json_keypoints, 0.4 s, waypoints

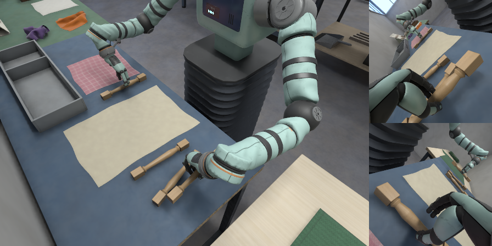R 415 -217 43, 0 0 -100, -2 100 0, 38, tips 12 14 105, 18 65 105, 4 65 106. L 483 327 75, 0 1 -100, -9 100 1, 14, tips 13 -25 104, 17 -52 105, 3 -52 105. Base. Camera 725 559 679, -42 -50 -75, -76 65 0
{"right": {"points": [414.9, -216.5, 163.1, 415.7, -246.0, 43.2, 414.5, -187.7, 43.1], "thumb": [12.3, 13.9, 104.7], "index": [17.7, 64.8, 105.3], "middle": [3.5, 64.7, 105.5]}, "left": {"points": [482.3, 325.8, 195.1, 481.2, 343.8, 75.2, 484.2, 309.5, 74.9], "thumb": [12.6, -24.9, 104.1], "index": [17.2, -52.0, 105.3], "middle": [3.4, -51.8, 105.3]}, "base": [0.0, 0.0, 0.000]}

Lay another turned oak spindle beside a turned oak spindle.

{"right": {"points": [415.1, -216.7, 163.1, 415.9, -246.1, 43.1, 414.7, -187.9, 43.0], "thumb": [12.2, 13.9, 104.7], "index": [17.7, 65.1, 105.4], "middle": [3.5, 65.4, 105.1]}, "left": {"points": [478.0, 223.1, 200.9, 472.7, 232.5, 81.0, 483.7, 215.8, 80.8], "thumb": [13.8, -39.5, 99.8], "index": [16.8, -42.8, 101.7], "middle": [3.6, -47.2, 103.7]}}
